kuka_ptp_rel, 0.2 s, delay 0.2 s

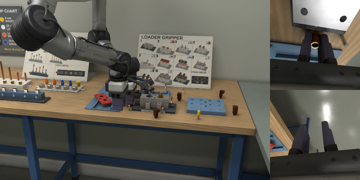R joints 6 62 -57 119 37 -68 57, 254 -320 125, 0 0 -100, -1 -100 0, 28. L joints -6 -3 -47 85 -6 -84 47, 239 -46 28, 0 0 -100, -2 -100 0, 17. Torso joints 603. Base. Camera 500 -1310 573, -17 92 -36, 98 18 0

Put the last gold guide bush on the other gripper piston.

R: PTP_REL {A1 0.02, A2 -0.04, A3 0.00, A4 -0.07, A5 0.00, A6 0.02, A7 -0.04}
L: PTP_REL {A1 2.39, A2 -0.22, A3 0.45, A4 4.56, A5 1.58, A6 -6.28, A7 -0.87}
L: GRIP(0.2)
